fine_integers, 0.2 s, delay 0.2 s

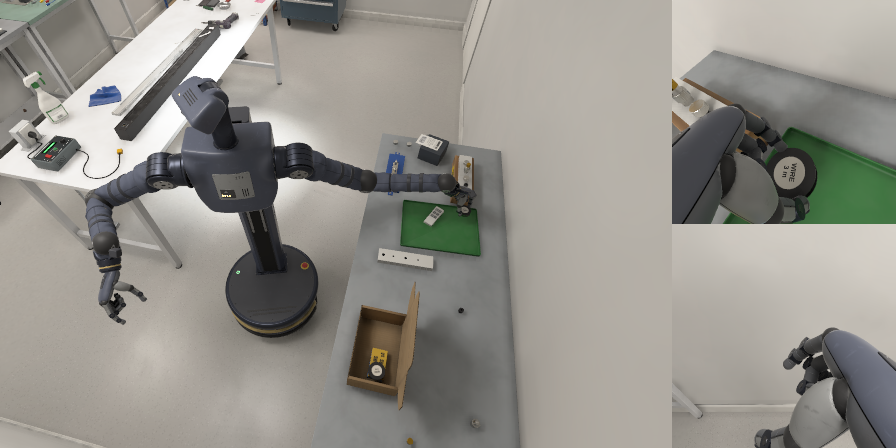R 469 -331 1052, 37 53 -77, 82 -57 0, 47, tips 15 4 124, 15 89 126, 6 43 75, -10 40 66, -21 39 60. L 99 907 930, 25 19 -95, 60 -80 0, 33, tips 15 -13 125, 15 -78 125, 6 -45 63, -10 -42 56, -22 -42 51. Base. Camera 986 249 2126, -59 7 -81, 11 99 1
46854,-33105,105176,-23850,-12438,-8684,4686,1516,420,12417,1540,8868,12554,590,4345,7457,-1002,4043,6618,-2131,3912,5988,9938,90740,92957,-28516,-9465,-4524,3317,1510,-1289,12454,1518,-7758,12543,637,-4454,6279,-1027,-4182,5612,-2205,-4172,5113,0,0,0

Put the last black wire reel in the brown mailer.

46889,-33145,105153,-23841,-12434,-8685,4690,1524,416,12380,1543,8887,12554,588,4346,7467,-1012,4081,6629,-2054,3910,5987,15670,84035,96065,-29103,-8055,-5042,1771,1609,-3163,12227,1702,-5889,12228,638,-4456,6270,-1067,-4214,5581,-2175,-4187,5083,5,5,1
